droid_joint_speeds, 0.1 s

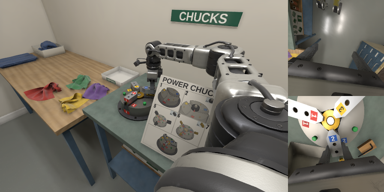R joints 85 77 -90 70 -89 85 -37, 415 -565 982, -1 0 -100, 49 -87 0, 34. L joints 154 38 -119 95 138 -102 50, 357 188 1307, 0 0 -100, 0 100 0, 110. Torso joints 469. Base. Head -53 36. Camera 94 -70 1359, 49 -65 -58, -79 -61 0

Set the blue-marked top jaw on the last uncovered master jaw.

[-0.02, -0.01, -0.01, 0.00, 0.00, -0.03, 0.01, 1.00, 0.00, 0.00, 0.00, -0.01, 0.00, 0.00, 0.00, 0.00, 0.000, 0.000, 0.000, 0.00, 0.00, 0.00]
